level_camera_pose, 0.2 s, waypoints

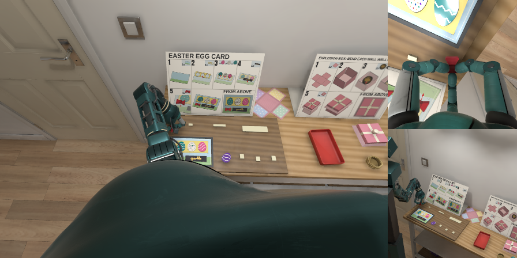R -105 766 418, 0 100 0, -99 0 13, 13, tips 0 -16 136, 13 7 137, -12 7 136. Base. Camera 812, 0 88 47, 100 0 0
R474691354500600500401500513013t500500500i500500500m500500500 B500500500

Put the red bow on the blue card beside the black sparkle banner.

R475690349500600500400500496000t500502498i496497497m502499499
